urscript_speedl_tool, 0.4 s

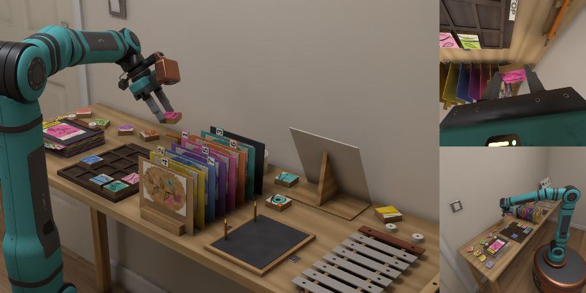R -160 655 1730, 52 83 -19, 35 -1 94, 49. Camera 817, 0 40 92, 100 0 0

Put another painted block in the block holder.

speedl(in_tool([0.273, 0.013, -0.018, 0.27, 0.07, 0.45]), a=5)
rq_move(165)
